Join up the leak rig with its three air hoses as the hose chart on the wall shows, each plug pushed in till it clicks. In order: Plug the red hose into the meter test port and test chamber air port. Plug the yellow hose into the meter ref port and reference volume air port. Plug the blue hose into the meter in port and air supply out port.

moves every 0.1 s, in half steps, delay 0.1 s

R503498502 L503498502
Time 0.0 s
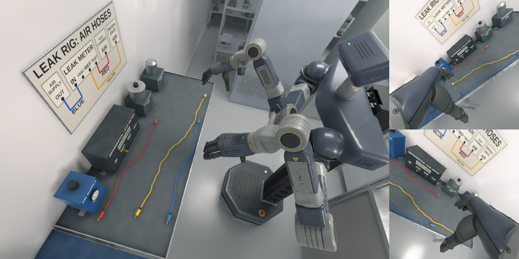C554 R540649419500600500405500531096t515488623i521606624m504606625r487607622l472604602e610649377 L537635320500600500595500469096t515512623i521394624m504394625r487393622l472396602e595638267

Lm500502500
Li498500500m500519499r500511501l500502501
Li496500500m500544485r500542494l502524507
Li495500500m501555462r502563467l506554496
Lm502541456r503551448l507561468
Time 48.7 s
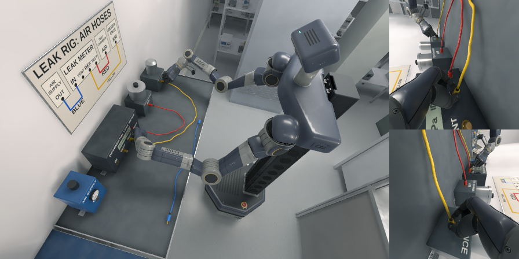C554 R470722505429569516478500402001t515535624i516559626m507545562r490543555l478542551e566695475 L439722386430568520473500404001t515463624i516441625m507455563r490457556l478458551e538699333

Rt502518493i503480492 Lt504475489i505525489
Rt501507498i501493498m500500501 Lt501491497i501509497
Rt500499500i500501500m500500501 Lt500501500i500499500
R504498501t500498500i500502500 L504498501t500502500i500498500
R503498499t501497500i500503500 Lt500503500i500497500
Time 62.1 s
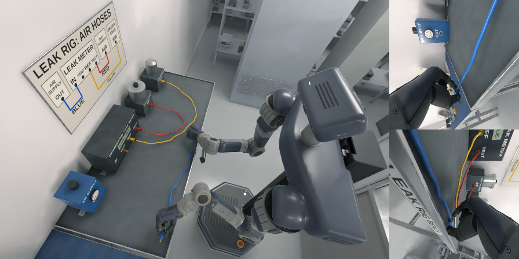C554 R522733408522564573404500528012t514528624i515568625m506543574r490541566l479539559e606726382 L487721274481565426597500476002t515466624i517441626m507455563r489457555l478458551e581725278

hold
Rt502497501
hold
Rt503496501i501499500
hold
Rt504496501
Rt503495501i500498500
Rt503495501
Rt504495501
Rt504495501
R504502501
Rt502502501i500495500
R504504501t501504500
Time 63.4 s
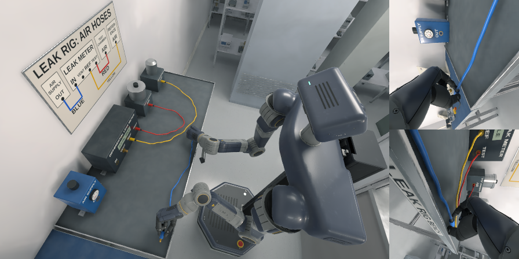C554 R522733408522565573404500528012t514527624i515567625m506543574r490541566l479539559e606726382 L487721274481564426597500476002t515466624i517441626m507455563r489457555l478458551e581726278

Rt501505500i501494500
Rt501507500i501493500
Ri501492500
Rt500506500i501491499
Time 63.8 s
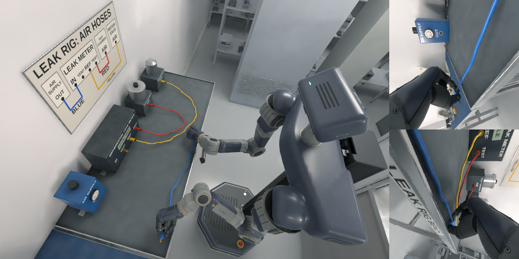C554 R522733408521564574404500528005t514534625i515564627m506543574r490541566l479539559e606726382 L487721274481565426597500476002t515466624i517441626m507455563r489457555l478458551e581726278

Rt501506500i502489499
Rt501502499i502491498
Rt502512495i503482494m500500499r500500499l500500499
Rt503523490i505473488m500500497r500500497l500500497
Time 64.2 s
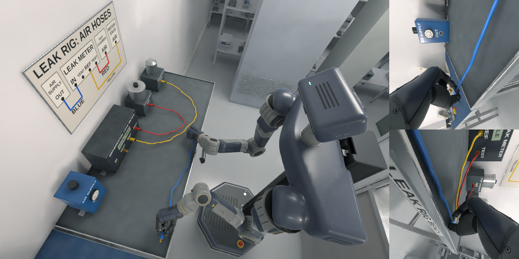C554 R522733408521564574404499528002t515535625i515561627m506543574r490541566l479539559e606726382 L487721274481565426597500476002t515466624i517441626m507455563r489457555l478458551e581726278

Rt504530486i507467484
Rt503529487m500500497r500500497
R504504501m500500497r500500497l501501498
Rt503528488m500500497l501501498
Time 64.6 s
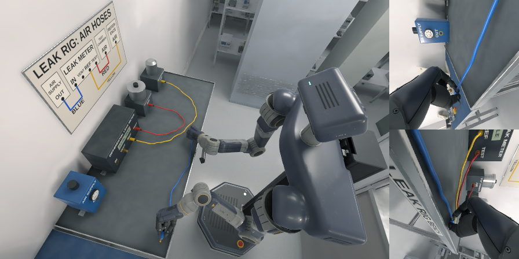C554 R522733408521564574404499528000t515537624i515560627m507544570r491541562l479540556e607726382 L487721274481565426597500476002t515466624i517441626m507455563r489457555l478458551e581726278

Rm500500497r499500497l501501498
Rm500500497l500500498
R504500501499498497500m500500497r500501497l500500498 L503498499500502500500
R504490501499494497500 L503496499500506500500
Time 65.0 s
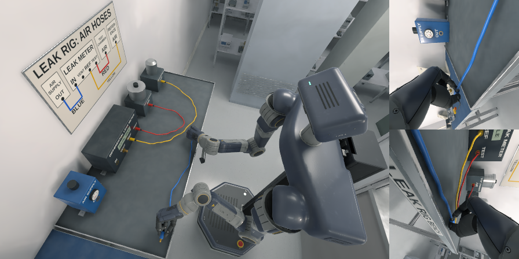C554 R522733408521564574404500528000t515537624i515560627m507544567r490541559l479540553e607726383 L487721274481565426597500475002t515466624i517441626m507455563r489457555l478458551e581726278

R503472499498486499500m500500497r500501498l500501498 L502494501500514500500t503486495
R500454493497478501500t503522491i505474489 L501492503501524498500
R495450482498472499500t502513496i503482494m500501497r499501498 L494490506501530498500
R486458467500468500500i503483494l500501499 L485486509500532500500t502485495i502515494
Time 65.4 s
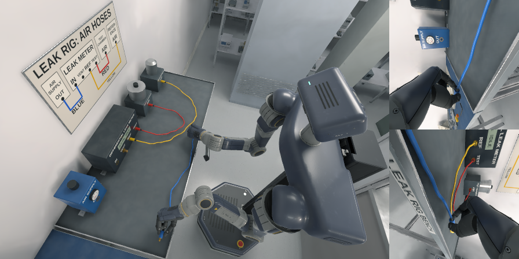C554 R522725406510565575401501513001t515536624i515560627m507544563r490542556l478541551e608726383 L486719275470565430592499460002t517466624i517441626m507455563r489457555l478458551e585725279

R476466453500464500500r500501499 L474484514500532500500t501485495
R471474443498464499500t502515495r500501500 L466484519500534500500
R468478439498464499500 L465484520501534498500t500486496i501514495
R468480436497464501500 L466484519501534498500t501484495i502516494
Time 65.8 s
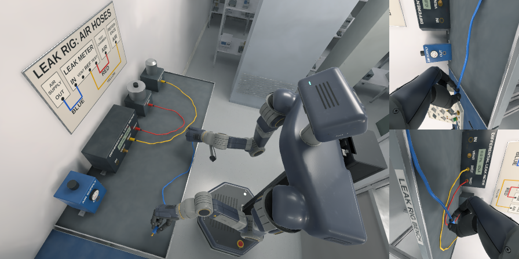C554 R513718393488566575402502483002t515535625i516559626m507545562r490543556l478542551e605726382 L477716280453566441577499436002t517466624i516441626m507455563r489457555l478458551e580726279

R467480438497464501500 L465482520502534501500t501481493i503519493
R466480439500464500500 L465484520502534501500t501478491i504522491
R456482443500464500500t502517494i503482494 L462486521500534500500t502475490i505524489e450496474
R442484446497464501500t502520493i503480492 L458486520501534498500t501479492i504522491e443494470
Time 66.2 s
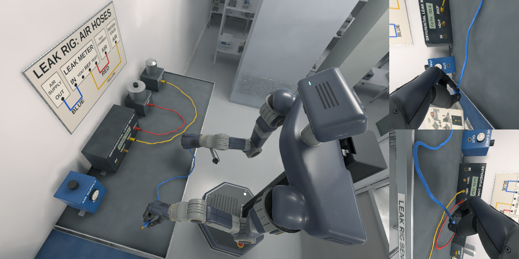C554 R503715379468566568410502457002t515535625i516559627m507545562r490543556l478542551e599726380 L468713285439566455558499419001t517465624i516441626m507455563r489457555l478458551e571725275

R427488450497466501500t503522491i504477490e449494472 L455490521501534498500t500482493i503520492e440490471
R418490454498466499500t504525490i505474489 L452490526503534499500t501479492i504522491
R414490453498466499500t504528488i505472488 L449492527502534501500t500482493i503520492
R413490455497468501500t505531486i506470486 L448492525500534500500t501479492i504522491
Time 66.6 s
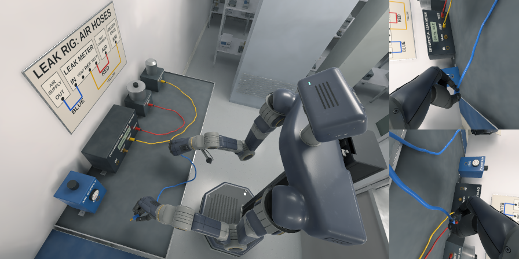C554 R484712368453567557424502435001t514536625i516559626m507545562r490543556l478542551e586724374 L456711291431567472536499407002t516465624i516441626m507455562r489457555l478458551e558723269

R411492454497468501500t505530486 L448492525501534498500t501476490i505525489
R411490456497466501500 L448492525501534498500t502473488i505527487
R411490456497466501500t505529487 L448492525502534501500t502472488i505528486
R411490456499466502500 L448492525502534501500
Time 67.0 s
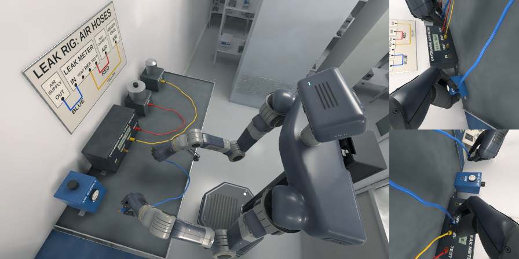C554 R466711359442568545439501421001t514536624i516559626m507545562r490543556l478542551e570718371 L445710296427567489514499401001t516465624i517441626m507455563r489457555l478458551e544717263

R410492458499466502500 L449494524500534500500
R414494460497466501500 L449496524501534498500
R424498467497466501500 L455500521501532498500
R442506479497468501500 L466506516500530500500
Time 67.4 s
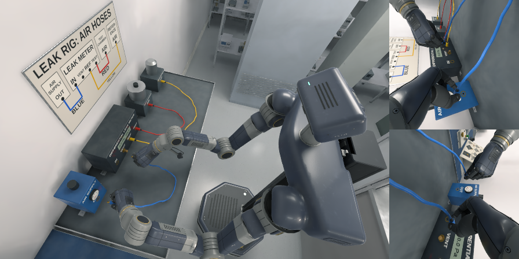C554 R445710348432568527464501407001t514536624i516559626m507545562r490543556l478542551e555708371 L433710302427568510486500401001t515465624i517442626m507455563r489457555l478458551e531708260

R463512490497472501500 L476510511502526501500t504474489i504526488
R482514498497480501500 L488510504502520501500t503482494i502518493r500499500
R495510504499488502500 L496506502500512500500t502487496i501513495
R501504506500494500500t504523491i504476490
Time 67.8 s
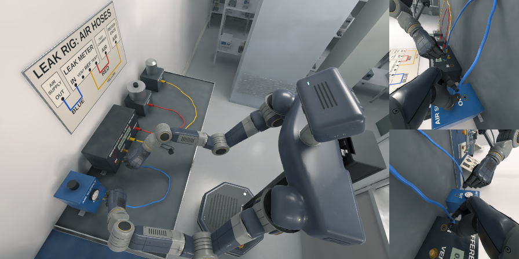C554 R441713347429568517476500403001t515536624i516559626m507545562r490543556l478542551e551705373 L430712303429568519474500404002t515466624i516442626m507455562r490457556l478458551e526703259

Rt503515495i502484494r500501499
Ri501485495
Ri500484494
Ri503484495
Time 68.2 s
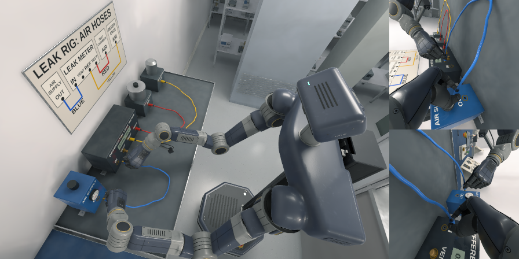C554 R441713348429569517477500403002t515535625i515560627m507545562r490544555l478542551e551705373 L430712304429568519474500404002t515466624i516441625m507455563r490457556l478458551e526703259

R503498499
hold
hold
hold
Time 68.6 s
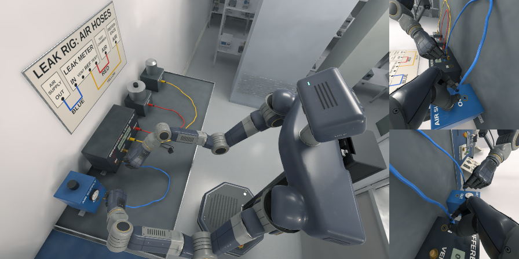C554 R441713347429569517477500403001t515536625i516560627m507545562r490544555l478542551e551705373 L430712304429568519474500404002t515466624i516441625m507455563r490457556l478458551e526703259

hold
hold
hold
L503498502
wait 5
R501504506 L497508501
R499512509 L492520502
R492524512 L486526503
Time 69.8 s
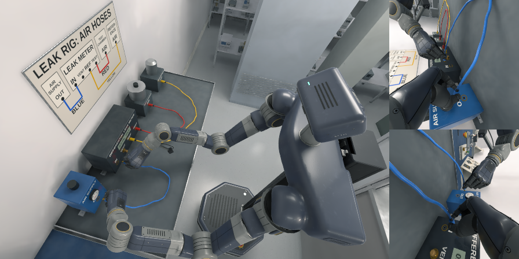C554 R440715348429569517477500403001t515536625i516560627m507545562r490544555l478542551e551705373 L428715304429568519474500404002t515466624i516441625m507455563r490457556l478458551e526703260

R488530511501502503500 L484528502498500499500
R486528510 L484526502
R486522507t504515495 L485522505500498500500
R487514506 L487514506
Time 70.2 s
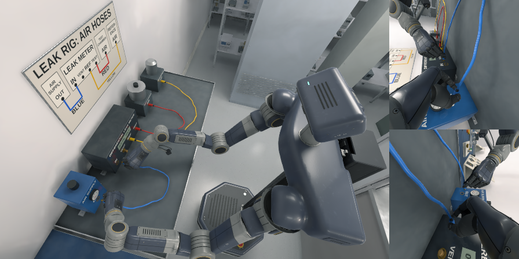C554 R437720350429568518476500403002t516536625i516560627m507545562r490544555l478542551e550705374 L425721304430569519474500403002t515466624i516441625m507455563r490457556l478458551e524702261

R491508503 L491508506
R494502501 L495502504
hold
hold
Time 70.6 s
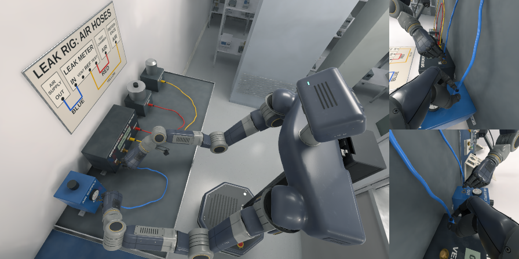C554 R435722350429568518476500403002t517535625i516560627m507545562r490544555l478542551e549703374 L423722305430569519474500403002t515466624i516441625m507455563r490457556l478458551e523702262

R504498501
hold
Rt501515495i502484494
hold
hold
